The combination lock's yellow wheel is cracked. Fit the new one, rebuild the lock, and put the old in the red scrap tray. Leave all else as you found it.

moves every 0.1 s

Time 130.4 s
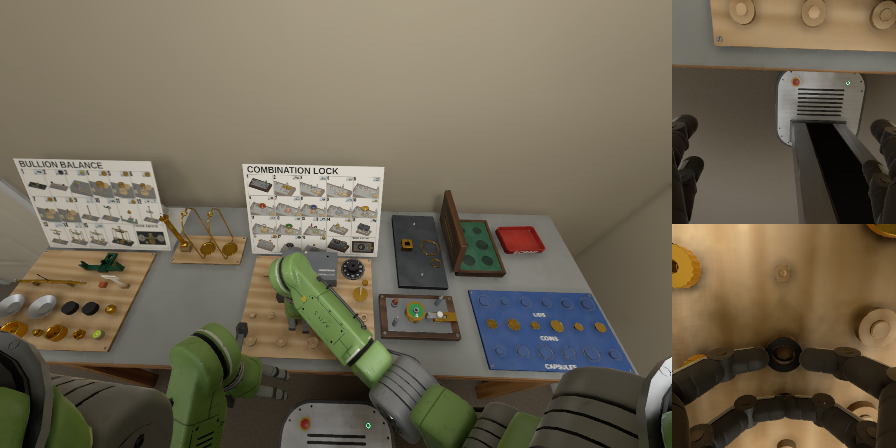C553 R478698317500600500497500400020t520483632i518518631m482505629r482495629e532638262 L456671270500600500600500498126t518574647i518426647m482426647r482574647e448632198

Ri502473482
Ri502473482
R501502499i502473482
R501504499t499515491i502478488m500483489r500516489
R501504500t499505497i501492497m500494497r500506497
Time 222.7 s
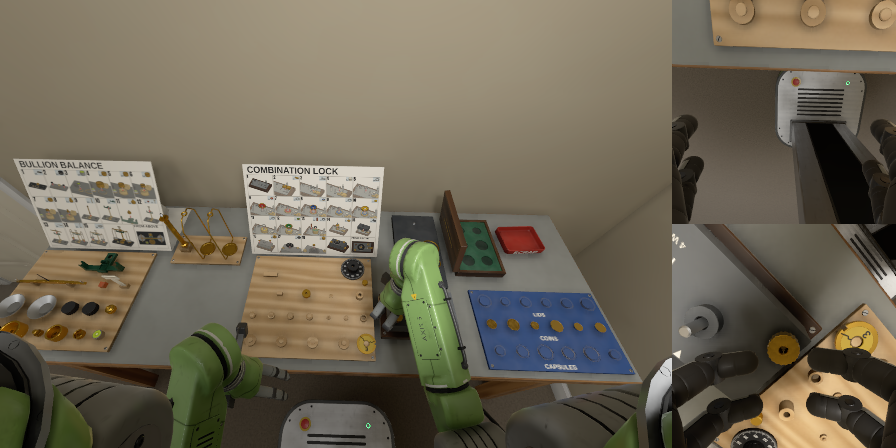C553 R538679313500600499438500422033t518476630i518524631m482524631r482476631e552631240 L456671270500600500600500498126t518574647i518426647m482426647r482574647e448633198

R496505492501441501500
R497504491500441500500
R499505491500441500500
R502505491500441500500
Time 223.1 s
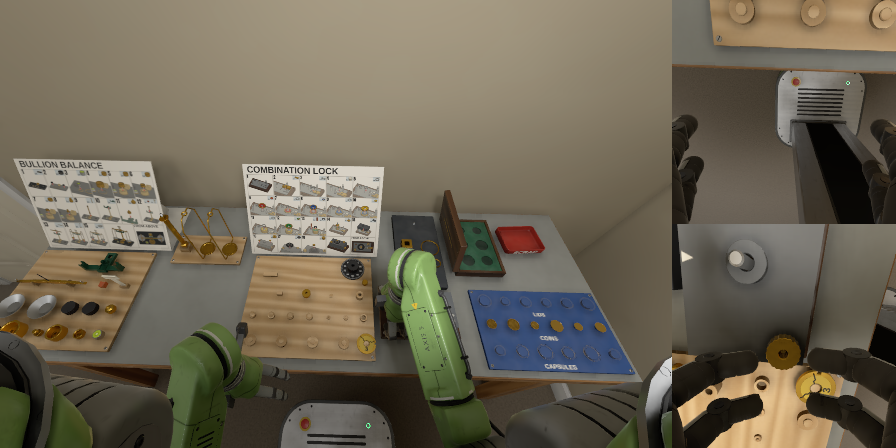C553 R537681309500600500522500402033t518476630i518524631m482524631r482476631e553628236 L456671270500600500600500498126t518574647i518426647m482426647r482574647e448633198

R504505491500441500500
R505505492500441500500e501500490
R506505494500441500500e501503492
R508504495500440500500t500503501i500497500m500497500r500503500e500504493
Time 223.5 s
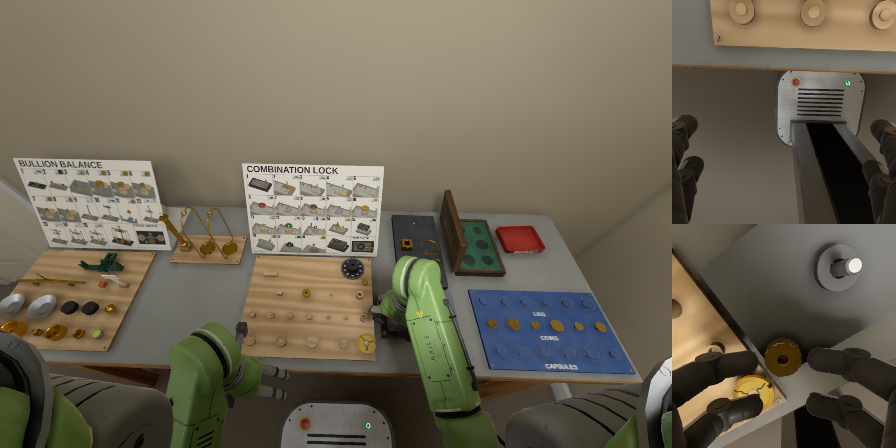C553 R540682306500600500589500455032t518476630i518524631m482524631r482476631e554627232 L456671270500600500600500498126t518574647i518426647m482426647r482574647e448632198

R509502497500440500500t500505501i500495500m500495500r500505500e499503495
R509501499500445500500i500495500m500495500r500505500e499501497
R505500501500466500500t501503500i500495500m500495500r500505500
R502500500500487500500t501503500i500495500m500495500r500505500
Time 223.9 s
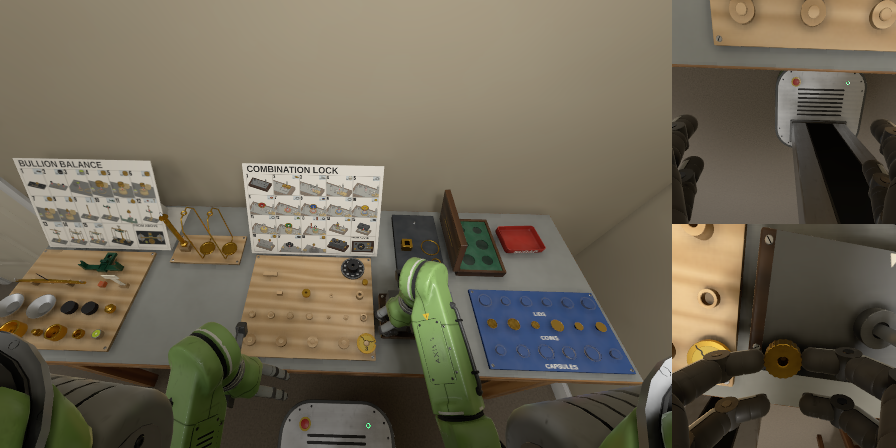C553 R543683306500600500598500518023t518480631i518519631m482518631r482482631e553627230 L456671270500600500600500498126t518574647i518426647m482426647r482574647e448632198

R500500500t500498500i500500499m500495500r500505500
Rm500495500r500505500
Ri500500499m500495500r500505500
Rm500495500r500505500
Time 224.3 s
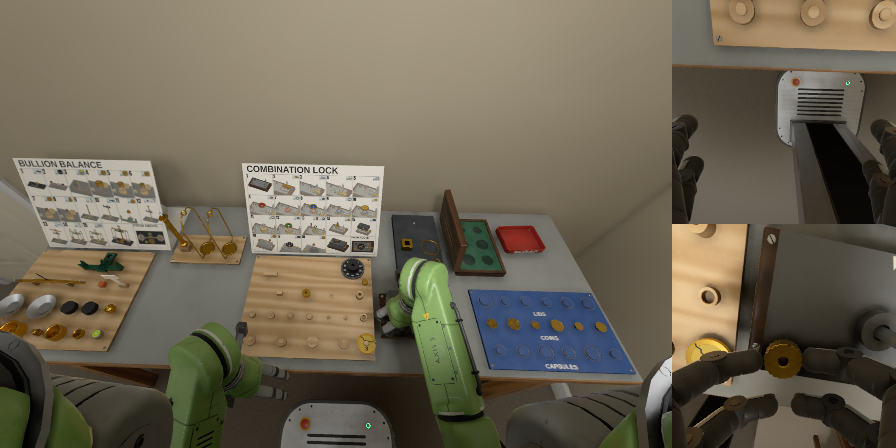C553 R543683306500600500598500518025t518478631i518520631m482512631r482488631e553627230 L456671270500600500600500498126t518574647i518426647m482426647r482574647e448632198

Rm500495500r500505500
Rm500495500r500505500
Rm500495500r500505500
Rt500505499i500496499m500497498r500503498
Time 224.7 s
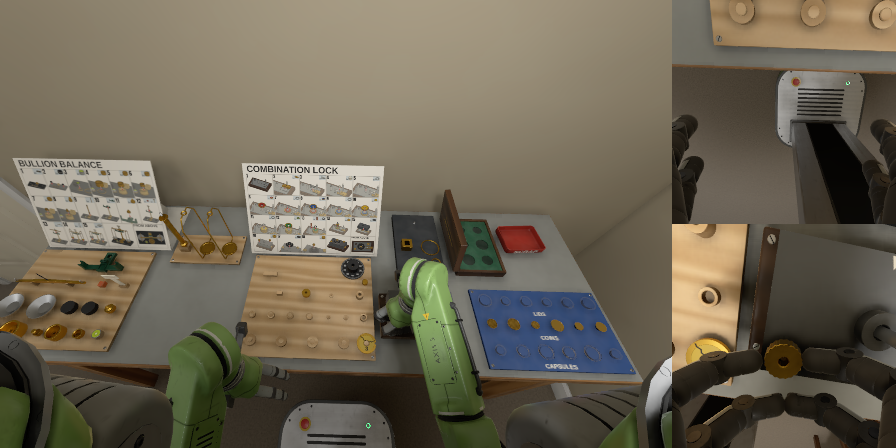C553 R543683306500600500598500518025t518478631i518520631m482507631r482493631e553627230 L456671270500600500600500498126t518574647i518426647m482426647r482574647e448632198

Rt500509497i500491496m500493495r500506495
Rt500511495i500487494m500489492r500510492
Rm500490493
R500499500500502500500t500510496i500486494m500488494r500511494
R497499500500520500500t500509496m500489494 Le500496498
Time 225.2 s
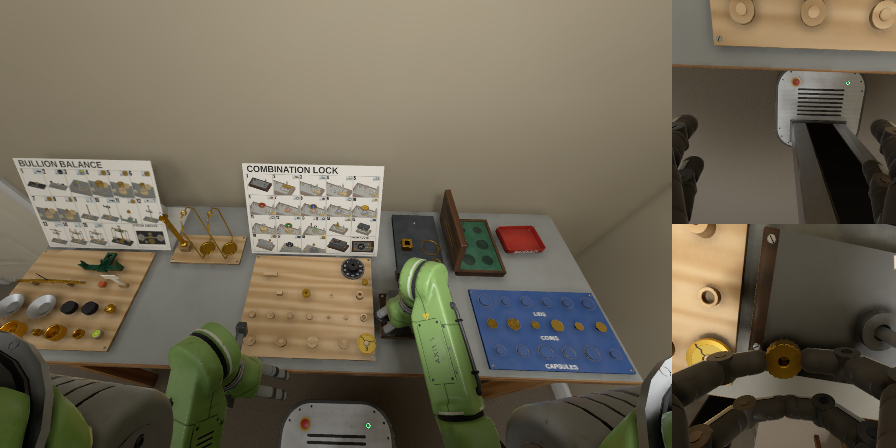C553 R543683306500600500599500517019t518483630i518518630m482505629r482494629e553627230 L456671270500600500600500498126t518574647i518426647m482426647r482574647e448632198

R494500500500543500500
R492500502500556500500i500486493r500511494
R492500504500560500500
R493500505500560500500
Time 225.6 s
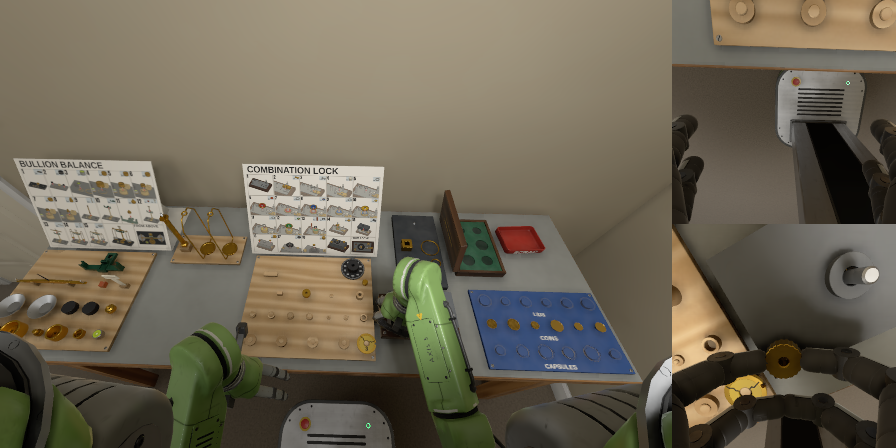C553 R539683307500600500584500446019t518483631i518518631m482505630r482494629e554631232 L456671270500600500600500498126t518574647i518426647m482426647r482574647e448632198

R494500507500560500500
R496500508500560500500
R498500508500560500500
R500500508500559500500
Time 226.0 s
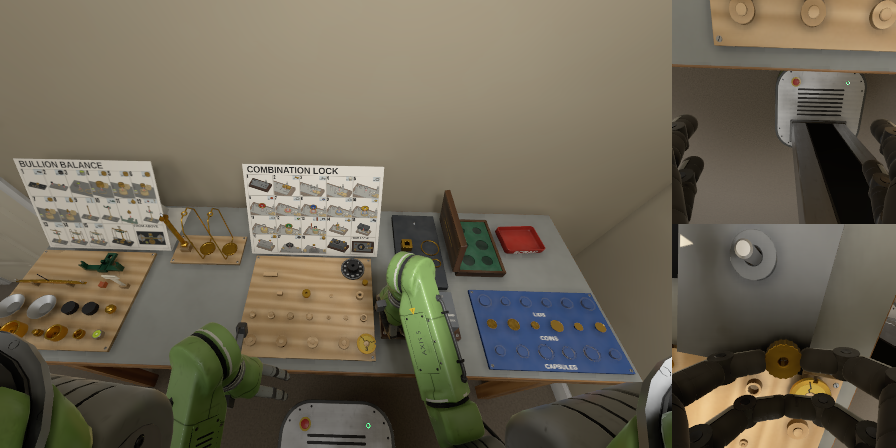C553 R537683310500600500510500401019t518483631i518518631m482505630r482494629e553635236 L456671270500600500600500498126t518574647i518426647m482426647r482574647e448632198

R502500508500559500500
R504500508500560500500
R506500507500560500500
R507500505500559500500
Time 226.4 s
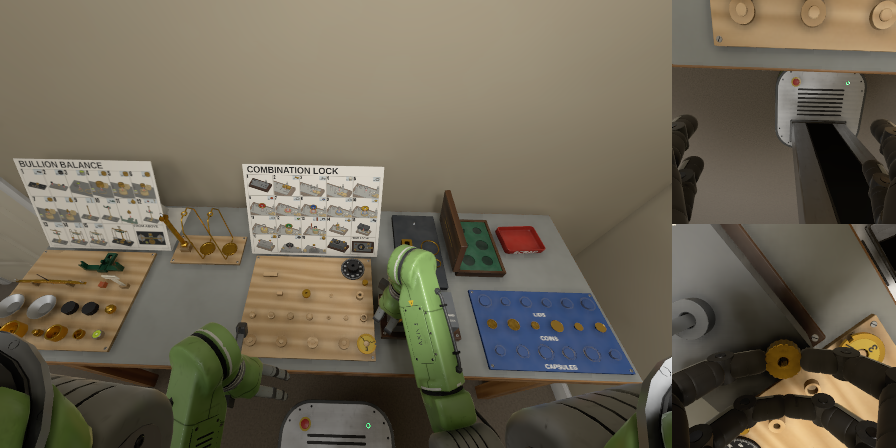C553 R539683313500600500429500430019t518483631i518518631m482505630r482494629e552639240 L456671270500600500600500498126t518574647i518426647m482426647r482574647e448632197

R508500504500559500500
R509500502500560500500
R509500500500560500500
R509500498500559500500
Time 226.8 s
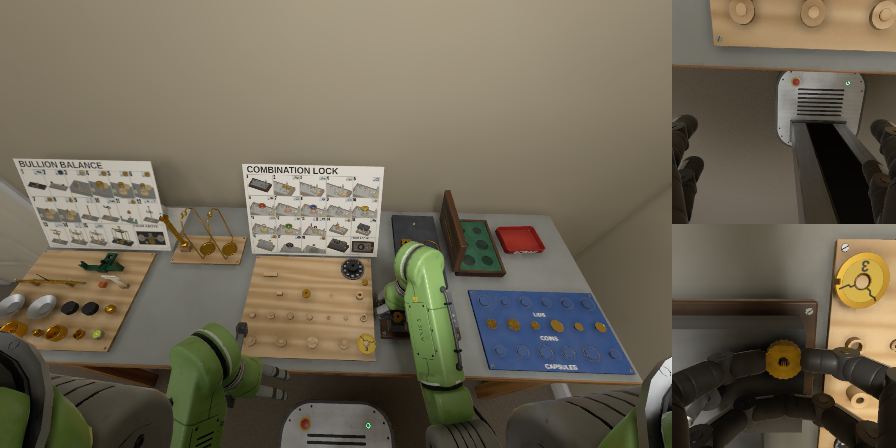C553 R542683315500600500401500511019t518483631i518518631m482505630r482494629e552642242 L456671270500600500600500498126t518574647i518426647m482426647r482574647e448632197

R508500496500559500500
R507500494500559499500
R506500493500559499500
R504500492500560500500
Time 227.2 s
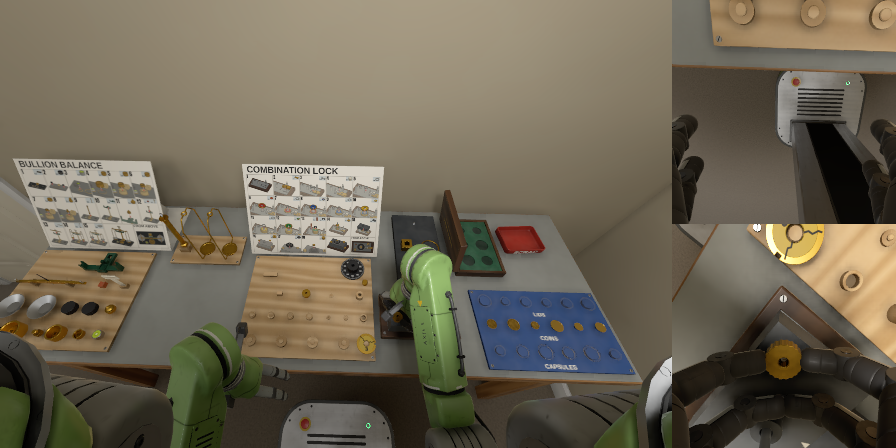C553 R545684313500600500446500584019t518483631i518518631m482505630r482494629e552645240 L456671270500600500600500498126t518574647i518426647m482426647r482574647e447632197

R503500491500558500500t500508496i500488494m500490494r500510494
R501499494500539500500t500503499i500495498m500496498r500504498
R500498497500516500500t500499500i500499500m500500501r500500501
Rt500499500i500501500m500501500r500499500
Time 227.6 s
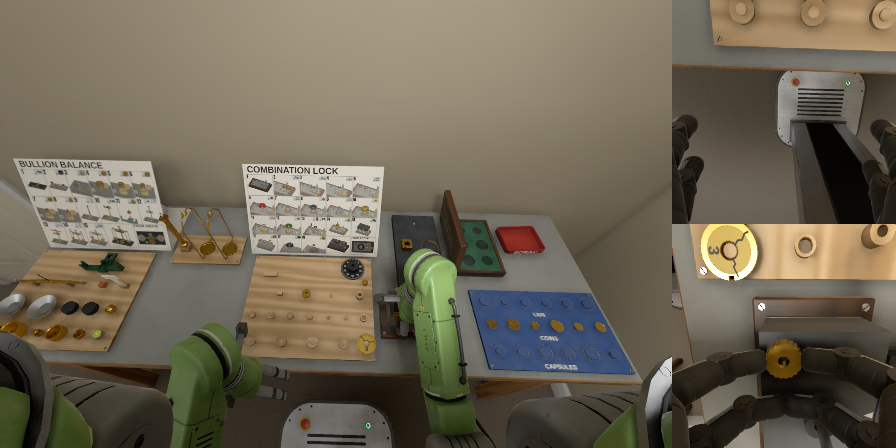C553 R546683310500600500501500600021t518482631i518519631m482506631r482494630e552646238 L456671270500600500600500498126t518574647i518426647m482426647r482574647e448632198

R500499500500498500500t500498499i500501499m500501499r500499499
R500495503500480500500t500498499i500502499m500502499r500498499
R499489506500457500500t500496499i500504499m500505499r500495499
R497485508500443500500t500492500i500509500m500516500r500485500
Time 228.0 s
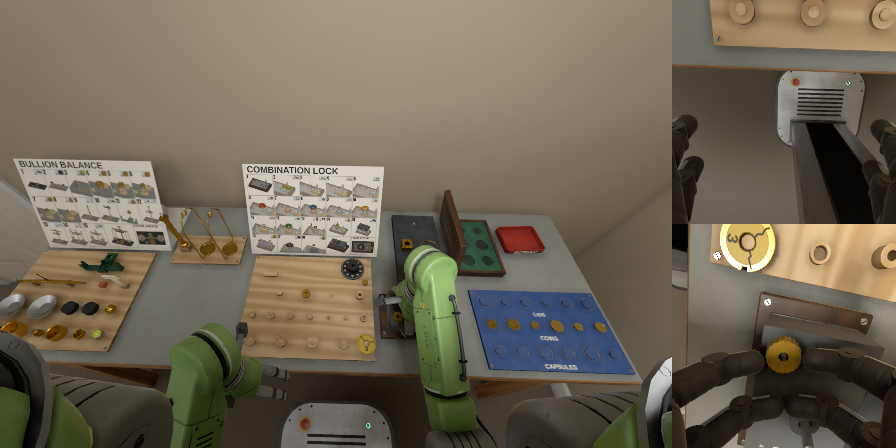C553 R546681312500600500470500595027t518479630i518521630m482509630r482491629e552645240 L456671270500600500600500498126t518574647i518426647m482426647r482574647e448632198

R495485507500440500500t500496500i500506500r500486501
R493489506500440500500t501500500i500502500r500489501
R492494505500441500500i500498500
R492499503500441500500i500497500
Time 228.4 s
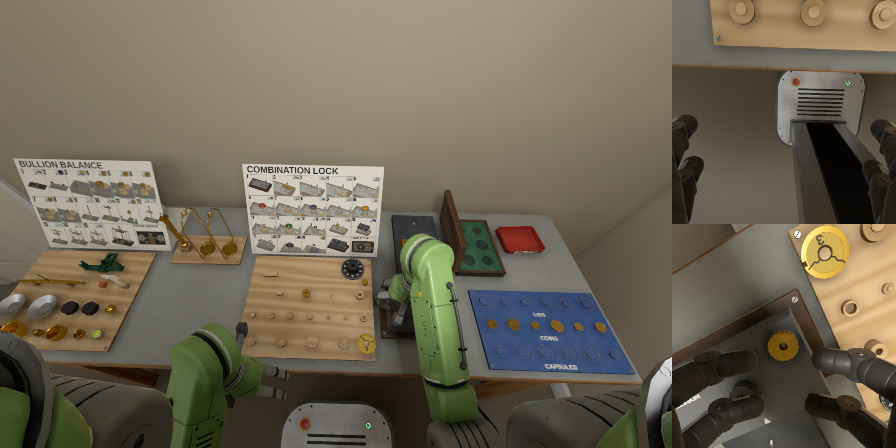C553 R543676314500600500407500536035t519475630i518526631m482523630r482477630e552639243 L456671270500600500600500498126t518574647i518426647m482426647r482574647e448632198

R491501501500441500500
R491503498500440500500
R492504497501440500500
R493505495500441501500
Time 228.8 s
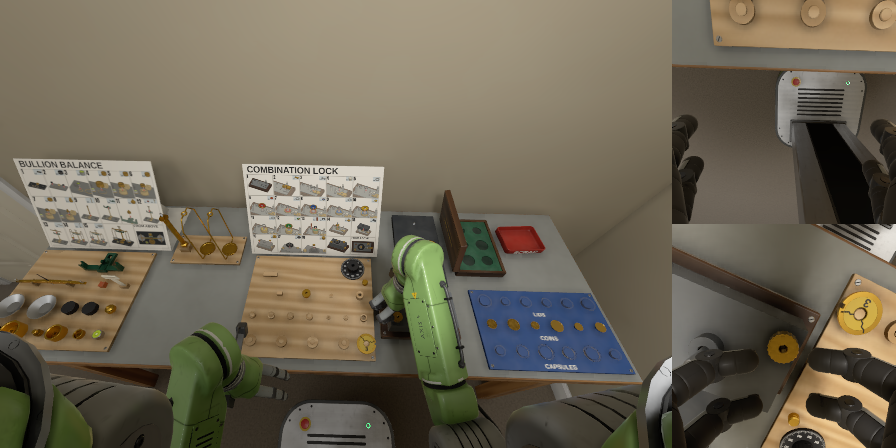C553 R540678314501600500413500450032t519476630i518524631m482523630r482476630e552636241 L456671270500600500600500498126t518574647i518426647m482426647r482574647e448632198

R493505493500441500500
R495504492501441500500
R497505491500441500500
R499505491500441500500
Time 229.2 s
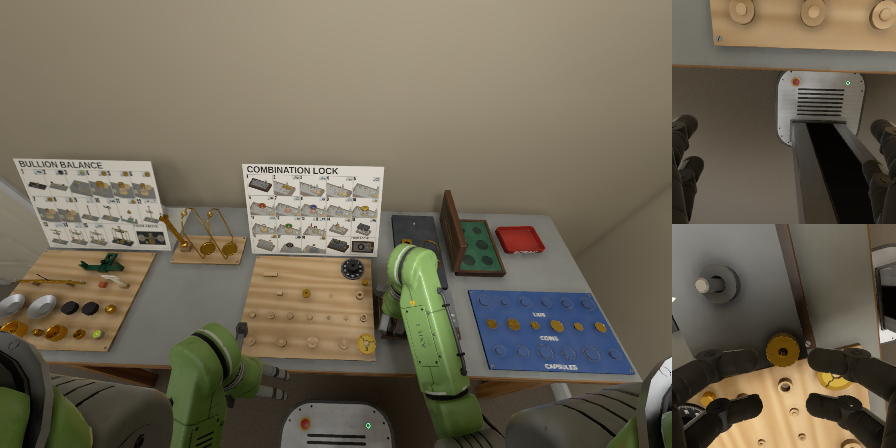C553 R537679311500600500473500404032t519476630i518524631m482523630r482476630e553633237 L456671270500600500600500498126t518574647i518426647m482426647r482574647e448632198

R501505491500441501500
R503505491500441500500
R505504492500441500500
R507505493500440500500
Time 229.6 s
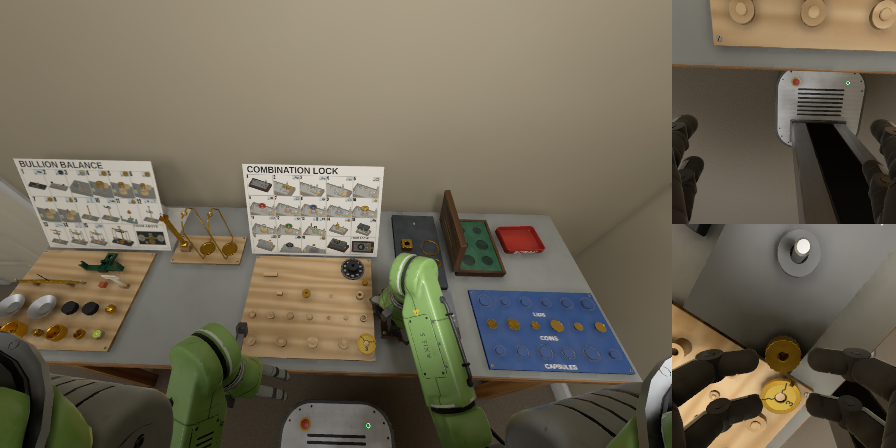C553 R538682307500600500567500425032t519476630i518524631m482523630r482476630e553630233 L456671270500600500600500498126t518574647i518426647m482426647r482574647e448632198

R508505495500441500500t500502500i500498500m500499500r500501500
R508503497500441500500t500505500i500495500m500496500r500505500
R509501499500442500500i500495500e499501497
R506500500500461500500t500503500i500495500m500496500r500505500
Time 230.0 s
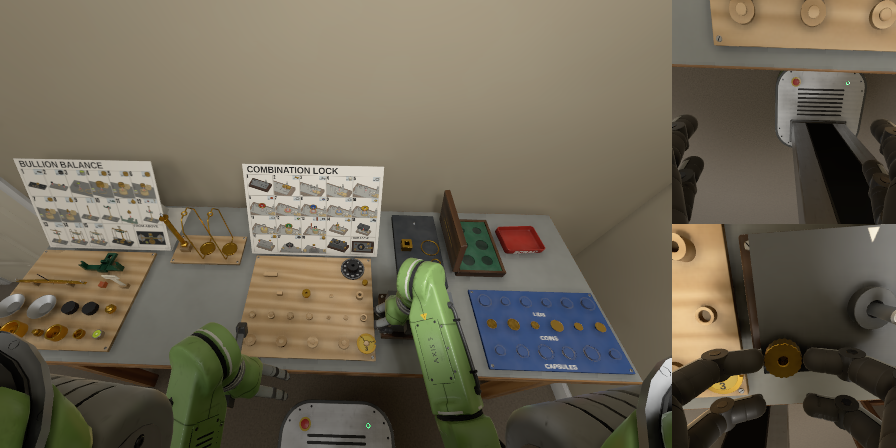C553 R542683306500600500600500504024t519480630i518520631m482521630r482480630e553627230 L456671270500600500600500498126t518574647i518426647m482426647r482574647e448632198

R502499500500484500500t500502500i500495500m500496500r500505500
Rt500497500i500500499m500496500r500505500
R500500500i500500499m500496500r500505500
Rm500496500r500505500
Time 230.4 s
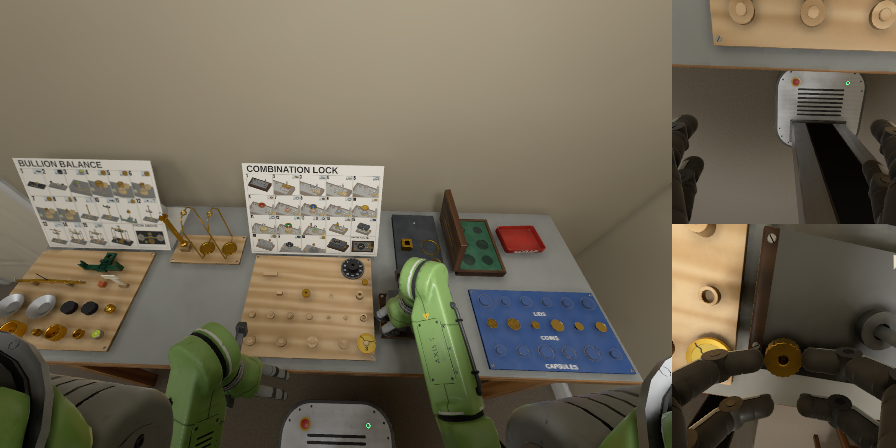C553 R543683306500600500598500518025t519478631i518520631m482516630r482485630e553627230 L456670270500600500600500498126t518574647i518426647m482426647r482574647e447632198

Rm500496500r500505500
Rm500496500r500505500
Rm500496500r500505500
Rm500496500r500505500
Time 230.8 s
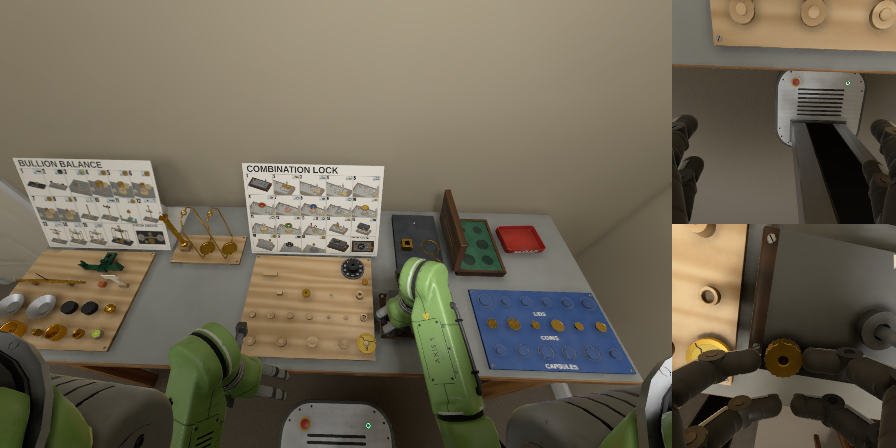C553 R543683306500600500598500518026t519477631i518520631m482511630r482491631e553627230 L456670270500600500600500498126t518574647i518426647m482426647r482574647e448632198

Rm500496500r500505500
Rm500495500
Rm500495500
R500500500500502500500t500505499i500498499m500498499r500502498
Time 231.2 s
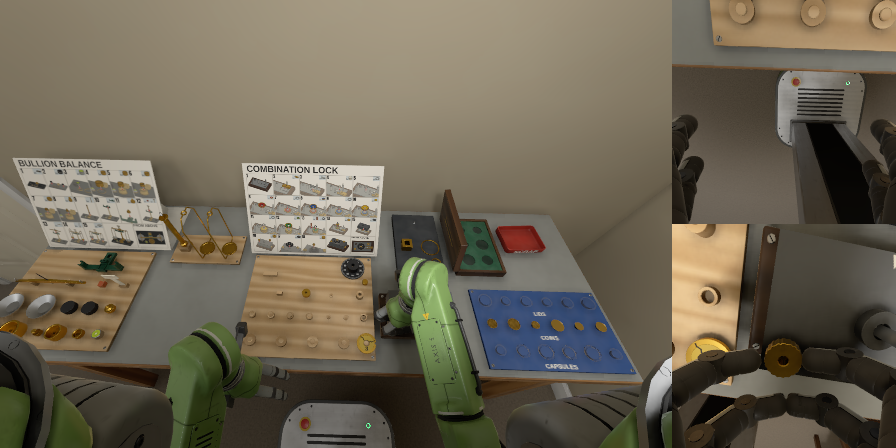C553 R543683306500600500598500518026t519477631i518520631m482507631r482494631e553627230 L456670270500600500600500498126t518574647i518426647m482426647r482574647e448632198

R497500500500520500500t500508498i500493497m500495496r500507495
R493500501500543500500t500510496i500488494m500490492r500512492
R492500502500556500500t500509496i500488494m500489493r500512492
R492499504500559500500t500509496i500487494m500488493r500513492
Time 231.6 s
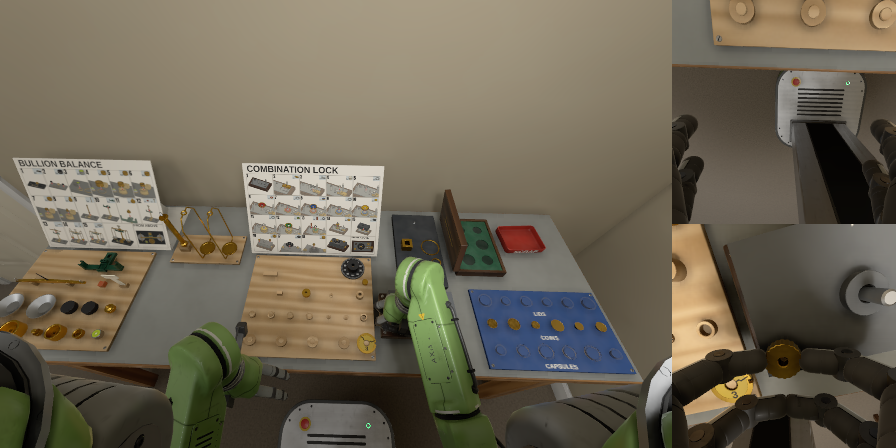C553 R541683306500600500597500476020t519482630i518518630m482507630r482495630e553630231 L456670270500600500600500498126t518574647i518426647m482426647r482574647e448632198

R493499505500560500500
R494500507500560500500
R496500508500559500500
R498500508500559500500
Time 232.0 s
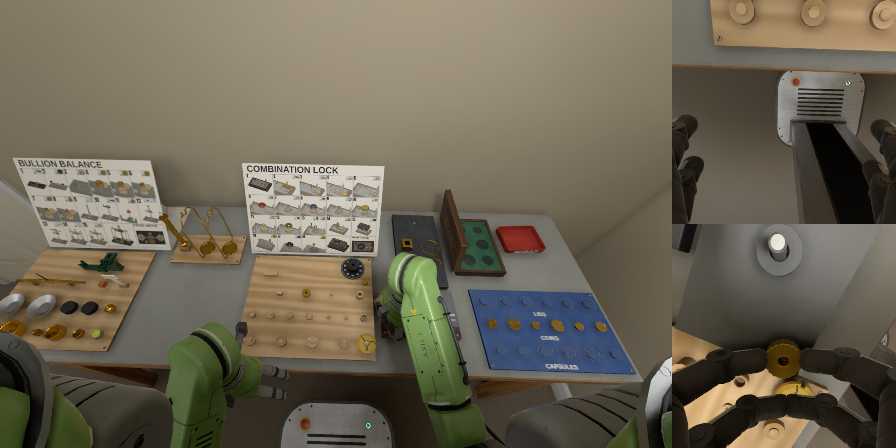C553 R538683309500600500532500405019t519483630i518518630m482507630r482496630e553635235 L456670270500600500600500498126t518574647i518426647m482426647r482574647e448632198

R500500509500560500500
R502500509500560500500
R504500508500560500500
R506500507500559500500
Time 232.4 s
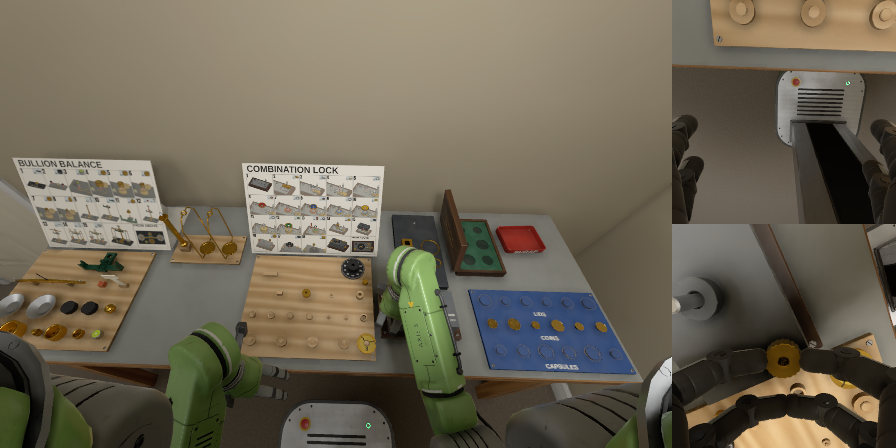C553 R538683313500600500446500416019t519483630i518518630m482507630r482496630e552638239 L456670270500600500600500498126t518574647i518426647m482426647r482574647e448632198

R507500505500559500500
R508500504500559500500
R509500502500560500500
R509500500500560500500
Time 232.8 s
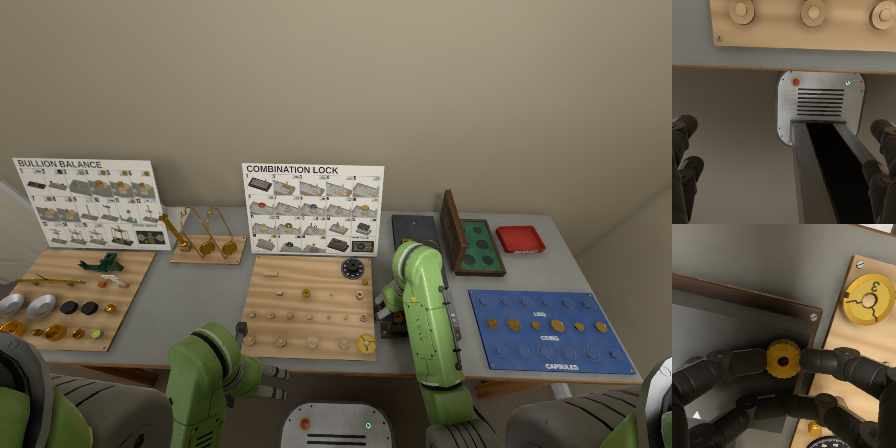C553 R541683315500600500401500489019t519483630i518518630m482507630r482496630e552642242 L456670270500600500600500498126t518574647i518426647m482426647r482574647e448632198

R509500498500559500500
R508499496500559500500
R507500494500559500500
R506500493500559500500e501503494
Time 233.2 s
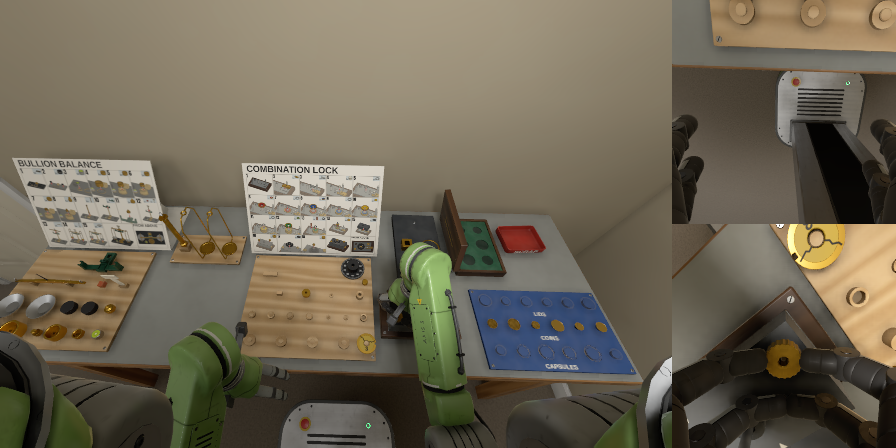C553 R545683314500600500421500562019t519483630i518518630m482507630r482496630e552645241 L456670270500600500600500498126t518574647i518426647m482426647r482574647e448632198

R504499491500560500500e501499492
R503500491500558500500t500508496i500489495m500489494r500511493e501499492
R501499494500540500500t500503499i500495498m500495498r500505498e500500495
R500498497t500499500i500499500m500501500r500499500e500499498
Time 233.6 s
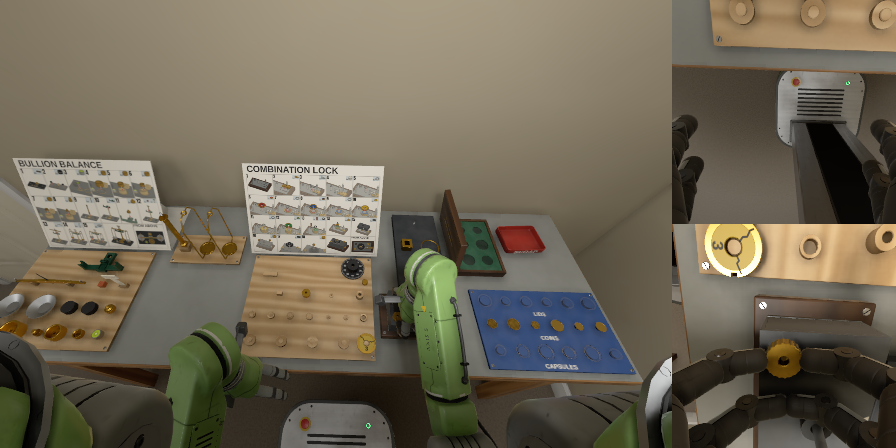C553 R546683310500600500498500600020t519482630i518518631m482507630r482496630e552645238 L456671270500600500600500498126t518574647i518426647m482426647r482574647e448632198

R500499499500503500500t500499500i500501500
R500499500500498500500t500498499i500501499m500502499r500498499
R499494503500480500500t500498499i500502499m500502499r500498499
R498489506500456500500t500496499i500504499m500505500r500495500
